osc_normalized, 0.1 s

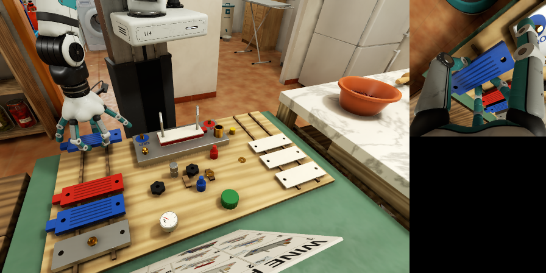R 345 -334 79, 0 0 -100, 97 -25 0, 54, tips 0 -34 146, 99 -32 141, 20 30 146, -20 30 146, -95 -31 142. Base. Camera 914 -367 481, -61 48 -63, 60 80 3

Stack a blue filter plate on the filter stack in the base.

[0.042, 0.101, 0.097, -0.001, -0.010, -0.001, 0.50, 0.000, 0.000, 0.000, 0.000, 0.000, 0.000, 0.000, 0.000, 0.000, -0.006, -0.007, 0.002, 0.007, 0.001, 0.004, 0.000, 0.000, 0.000]
